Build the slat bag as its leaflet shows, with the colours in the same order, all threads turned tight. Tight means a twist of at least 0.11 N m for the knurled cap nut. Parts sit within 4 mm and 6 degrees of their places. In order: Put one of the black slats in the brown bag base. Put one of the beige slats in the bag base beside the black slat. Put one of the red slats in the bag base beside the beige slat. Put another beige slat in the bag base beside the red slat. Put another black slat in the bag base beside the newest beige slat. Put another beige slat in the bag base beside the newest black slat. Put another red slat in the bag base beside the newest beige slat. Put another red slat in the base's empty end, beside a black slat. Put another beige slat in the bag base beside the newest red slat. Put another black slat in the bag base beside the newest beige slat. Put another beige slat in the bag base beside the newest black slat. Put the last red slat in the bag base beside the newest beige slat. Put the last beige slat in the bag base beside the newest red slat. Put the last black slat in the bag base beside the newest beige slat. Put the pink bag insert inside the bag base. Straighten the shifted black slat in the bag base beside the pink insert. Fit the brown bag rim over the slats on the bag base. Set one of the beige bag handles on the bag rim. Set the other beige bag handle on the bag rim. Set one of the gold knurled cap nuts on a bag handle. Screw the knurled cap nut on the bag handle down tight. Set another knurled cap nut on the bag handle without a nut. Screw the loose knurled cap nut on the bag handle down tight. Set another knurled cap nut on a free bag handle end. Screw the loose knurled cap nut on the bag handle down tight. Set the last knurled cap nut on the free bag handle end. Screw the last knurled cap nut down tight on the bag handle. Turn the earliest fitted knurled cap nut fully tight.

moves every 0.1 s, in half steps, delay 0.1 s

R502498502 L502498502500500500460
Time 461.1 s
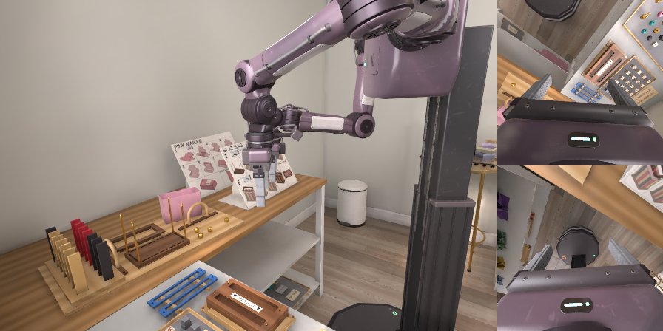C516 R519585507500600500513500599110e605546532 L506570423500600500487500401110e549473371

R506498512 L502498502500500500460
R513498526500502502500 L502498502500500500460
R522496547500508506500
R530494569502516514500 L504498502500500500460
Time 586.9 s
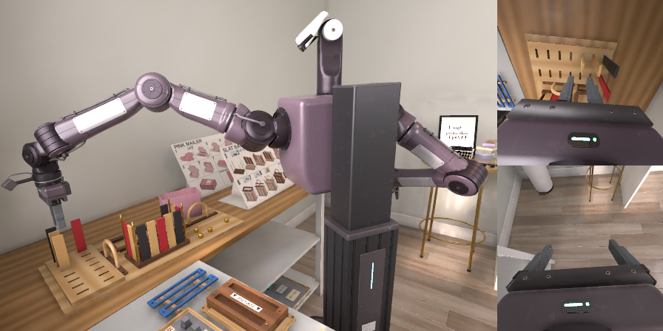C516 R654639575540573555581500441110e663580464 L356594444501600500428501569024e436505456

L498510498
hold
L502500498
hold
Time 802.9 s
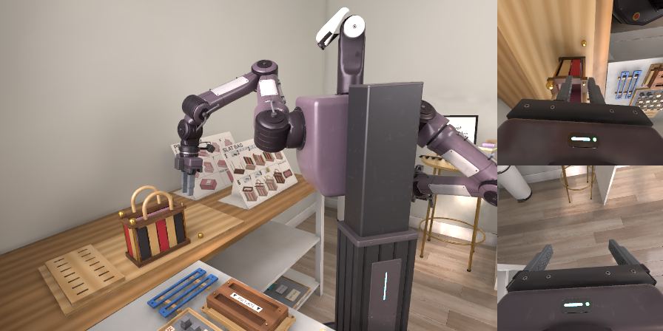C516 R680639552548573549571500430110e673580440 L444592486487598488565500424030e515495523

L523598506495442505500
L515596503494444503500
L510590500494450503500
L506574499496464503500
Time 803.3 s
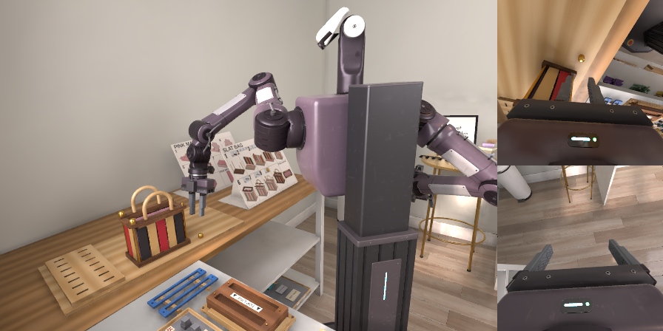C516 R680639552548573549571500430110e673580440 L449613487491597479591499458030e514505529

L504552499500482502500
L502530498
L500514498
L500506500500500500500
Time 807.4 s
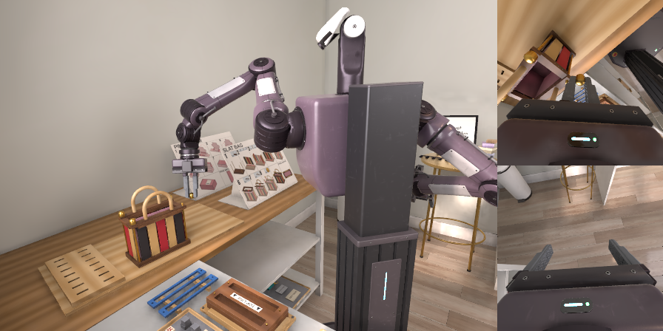C516 R680639551548573549571500430110e673580440 L447592483499597476600500495017e513493522

L467502464500484500500
L474506470500490502500
L486506482
L496506491
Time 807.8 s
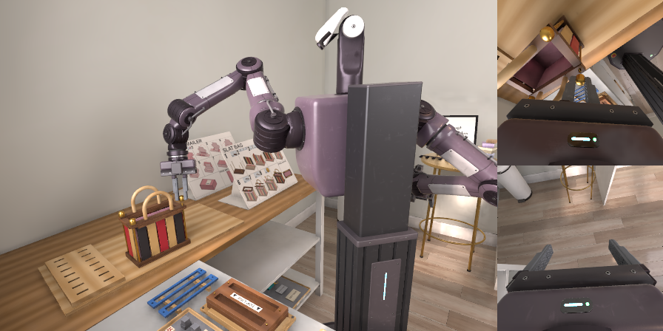C516 R680639552548573549571500430110e673580440 L439591475502597476600500508017e503492520

L499504496498500500500
hold
hold
hold
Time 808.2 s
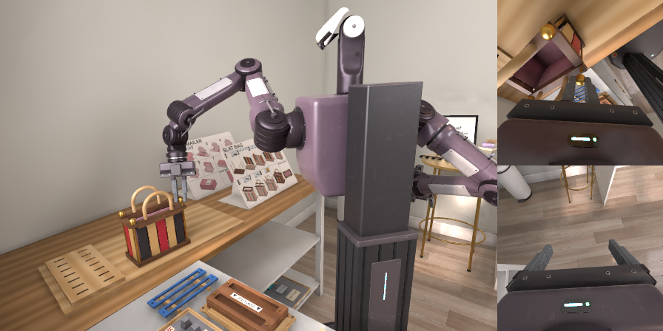C516 R680639552548573549571500430110e673580440 L439592475502597475600500508017e502493521

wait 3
L500500502
L501500506e503494495
L500502508
L500502510
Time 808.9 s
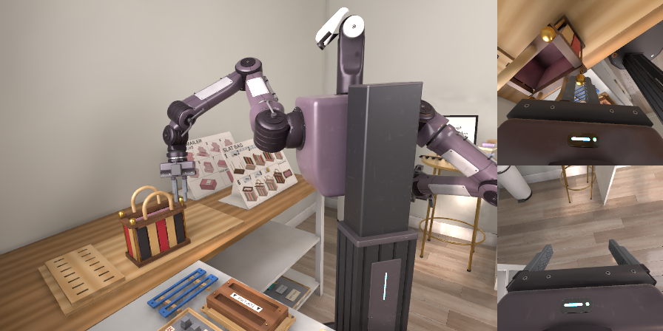C516 R680639552548573549571500430110e673580440 L439592476502597475600500508017e502493520

L501504506
L500508502
L500510498
L500510498
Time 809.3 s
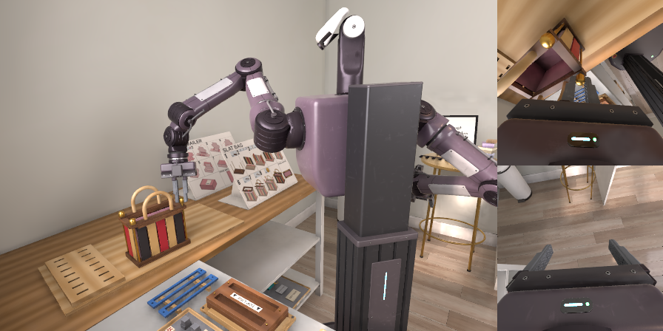C516 R680639552548573549571500430110e673580440 L439593478502597475600500508017e502493520

L502512498
hold
L500500498
hold
hold
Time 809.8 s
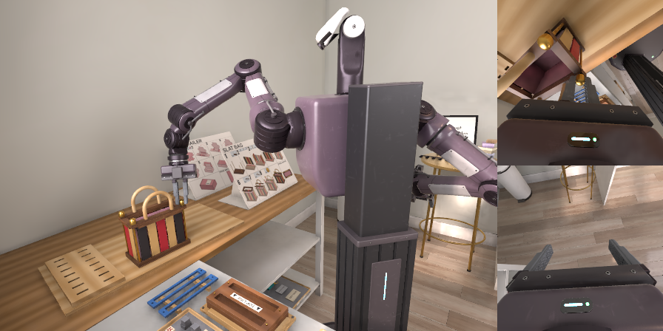C516 R680639552548573549571500430110e673580440 L439595477502597475600500508017e501494521

hold
hold
hold
L500500498500500500513
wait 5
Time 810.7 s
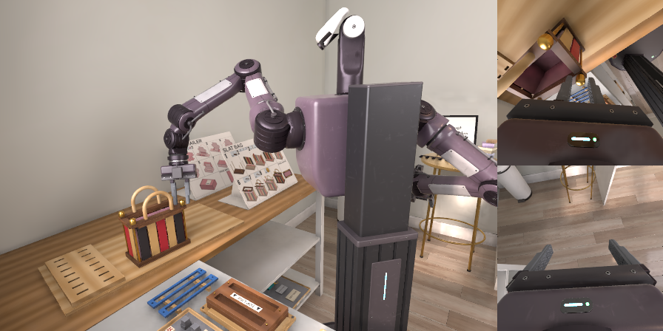C516 R680639552548573549571500430110e673580440 L439595477502597475600500508030e501494521

L502498498502500500500
L502498498506500501500
L500500500513500502500
L498500502521500502500
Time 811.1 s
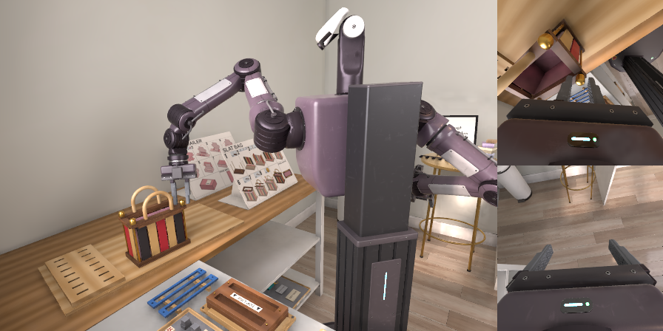C516 R680639552548573549571500430110e673580440 L439595477502598478600500508030e501493520

L498500502529500503500
L500500500527500501500
L500500500520500500500
L500500500512500500500
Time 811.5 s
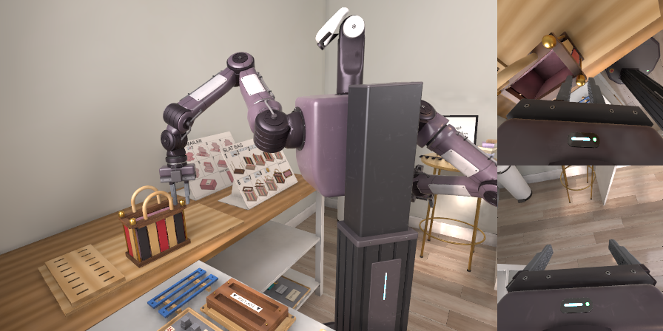C516 R680639551548573549571500430110e673580440 L439595478500600495600500508030e495489515

L500500500504500501500
hold
hold
L502500498500492500496
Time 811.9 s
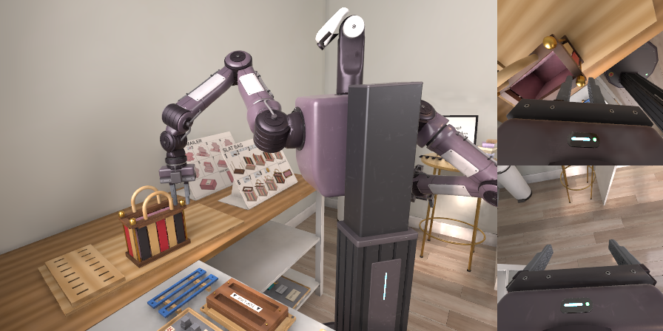C516 R680639552548573549571500430110e673580440 L439595479500600500600500508030e493488514

L501500496500450500500
L500498498500406500500e500478480
L500498498500386500500
L500500498500384500500
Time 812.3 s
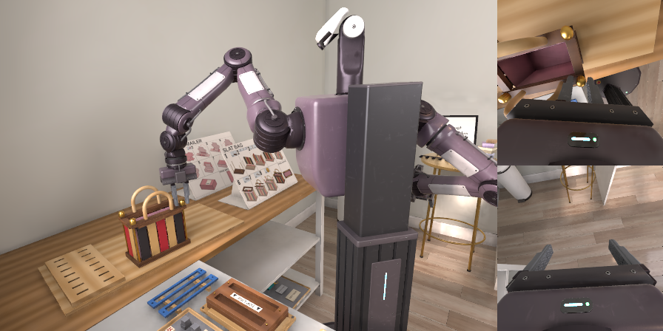C516 R680639552548573549571500430110e673580440 L439595478500600500585500553026e493485512

L502500500500382500500e501474473
L502498500500382500500
L502498498500382500500
L500500498500382500500e501478471
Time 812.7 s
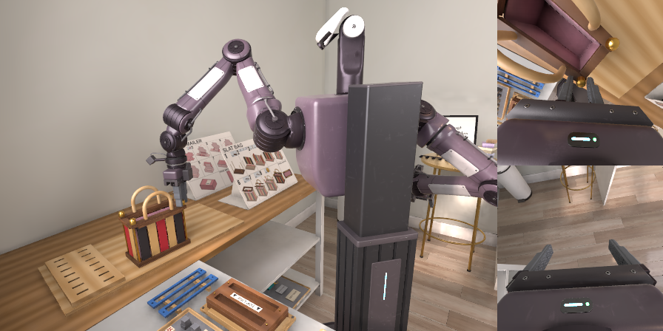C516 R680639551548573549571500430110e673580440 L439595478500600500513500599026e493480506

L500500500500384500500
L500498500500382500500
L502498498500382500500e498478470
L502500498500382500500
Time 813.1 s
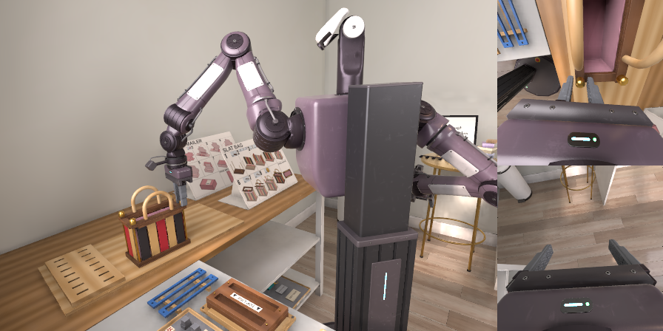C516 R680639552548573549571500430110e673580440 L439595479500600500431500572026e493475500

L502500498500384500500
L500500500500382500500e498482466
L500498500500382500500e499488474
L500498498500390500474e501496494
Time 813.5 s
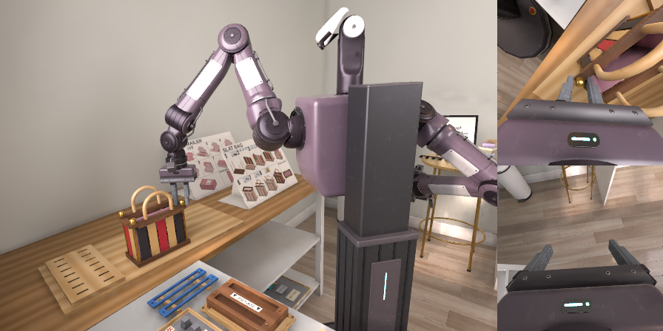C516 R680639551548573549571500430110e673580440 L439595479500600500400500491026e492471492

L502498498500432500500
hold
hold
L500500498500500500500
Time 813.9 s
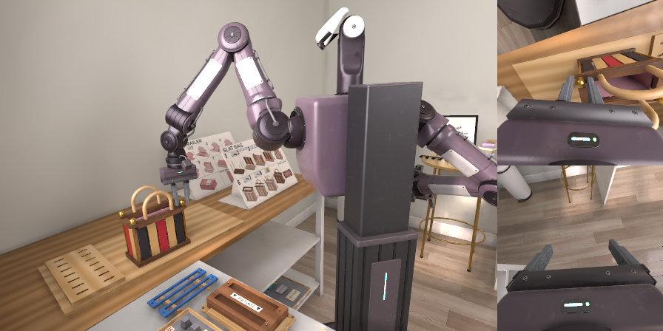C516 R680639552548573549571500430110e673580440 L439595479500600500412500452026e492470491

hold
hold
hold
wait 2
L500498498500508500500
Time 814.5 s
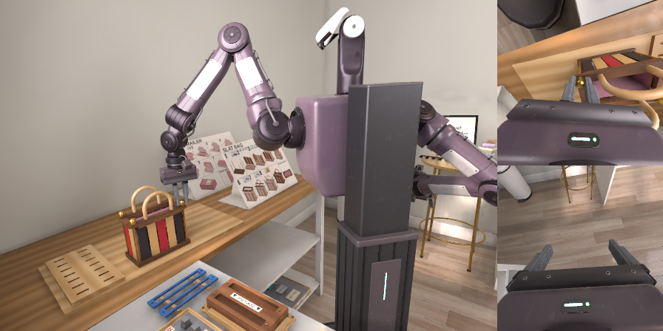C516 R680639552548573549571500430110e673580440 L439595479500600500412500452017e492470491

L500498498500548500500
L500500498500590500500
L500498498500608500500
L502498498500612500500
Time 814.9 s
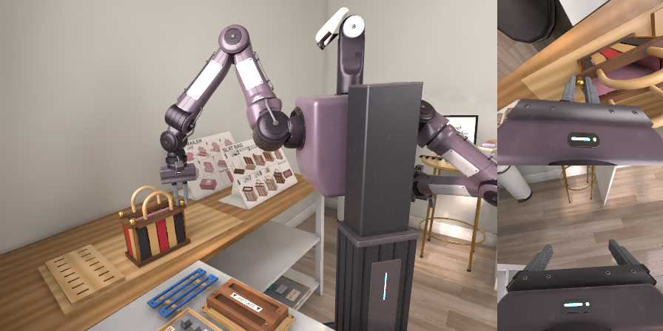C516 R680639551548573549571500430110e673580440 L439595479500600500401500486017e493472494

L502500498500614500500e504518530
L502498498500612500500
L502498498500612500500
L502500498500614500500
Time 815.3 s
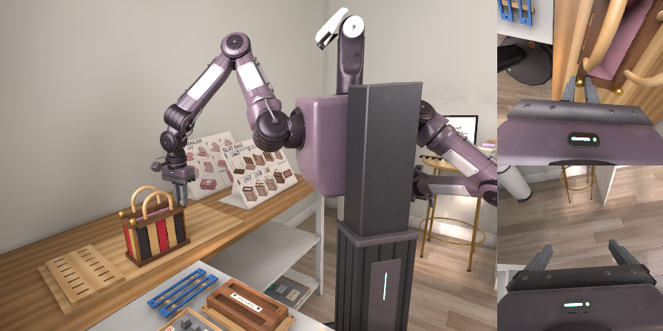C516 R680639552548573549571500430110e673580440 L439595479500600500424500565017e493476501

L502498498500614500500e501520526
L502498498500612500500
L502498498500614500500
L502498498500614500500e502522522
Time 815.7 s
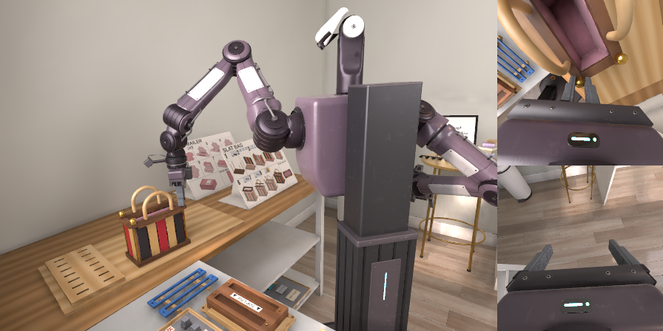C516 R680639552548573549571500430110e673580440 L439595479500600500499500600017e493481507

L502500498500612500500
L502500498500612500500
L502498498500614500500e500522520
L500498498500614500500
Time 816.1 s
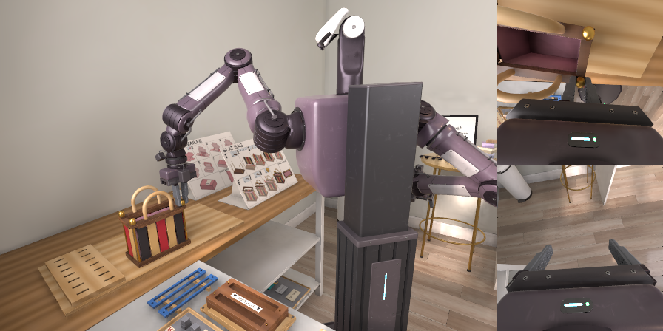C516 R680639551548573549571500430110e673580440 L439596479500600500575500567017e493487513

L500498498500614500500
L500500498500612500500e499524518
L500500498500612500500
L500500498500614500500
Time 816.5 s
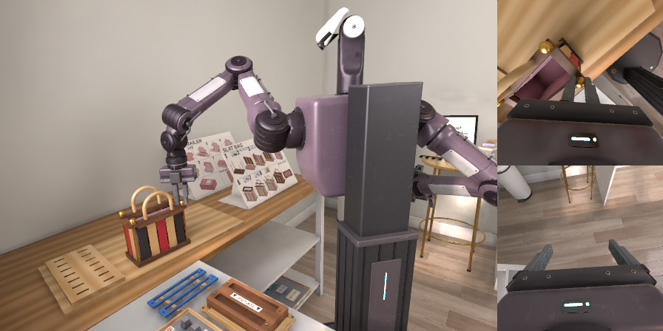C516 R680639551548573549571500430110e673580440 L439596479500600500599500487017e493492517

L500498498500614500500e499522514
L498498498500612500500
L498500498500614500500
L499500496500614500500e498524513
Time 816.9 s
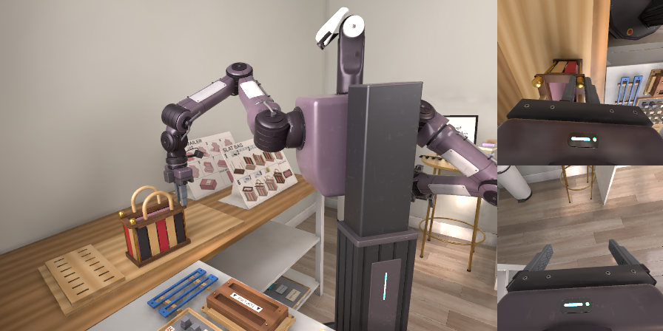C516 R680639552548573549571500430110e673580440 L439596479500600500555500417017e493497521

L499500496500612500500
L499500496500604500500
L500498498500566500500
L500498498500524500500
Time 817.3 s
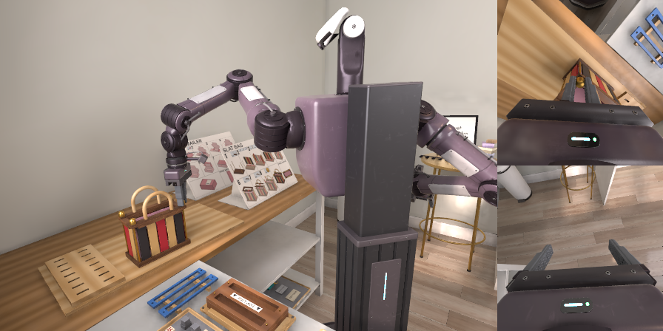C516 R680639552548573549571500430110e673580440 L439596479500600500476500403017e493502523

hold
hold
L500498498500500500510
L500498498500500500509
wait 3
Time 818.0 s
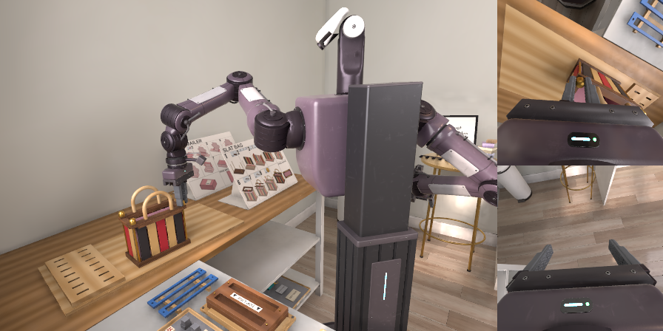C516 R680639551548573549571500430110e673580440 L439596479500600500466500406017e493503524

L500500498
L500500498500492500500
L502500498500452500500e500486492
L502500498500410500500
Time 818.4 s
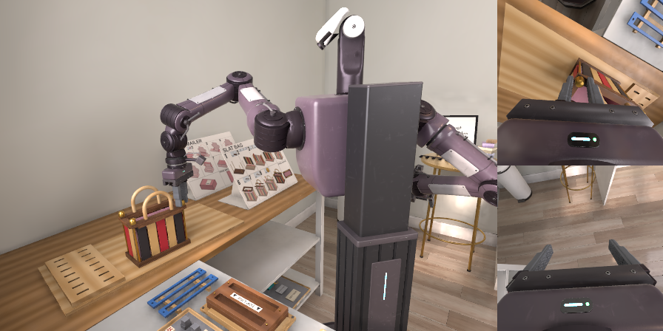C516 R680639551548573549571500430110e673580440 L439596479500600500466500406026e492503524

L502498498500390500500
L500498498500388500500e501474486
L500500498500388500500
L502500498500386500500
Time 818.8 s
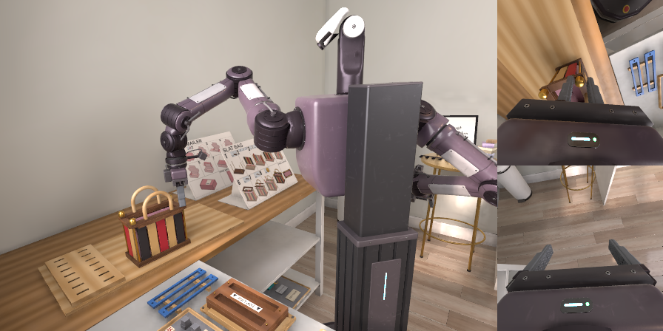C516 R680639552548573549571500430110e673580440 L439596479500600500541500409026e493498521

L502498498500386502500
L500498498500386502500e503472481
L500500500500388500500
L502500498500388500500
